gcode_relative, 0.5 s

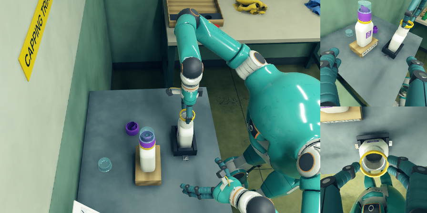R 415 -106 1005, -1 0 -100, -27 -96 0, 52, tips 0 -35 145, 12 34 146, -12 34 147. L 463 164 1026, 31 -82 -49, -92 -39 7, 126, tips 0 75 145, 12 -74 147, -12 -74 147. Camera 743 582 1939, -20 -61 -76, -96 29 1

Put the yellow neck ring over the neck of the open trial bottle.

T1 G91 G1 X0.4 Y0.0 Z-4.3 A0.0 B0.0 C0.0 S37.0
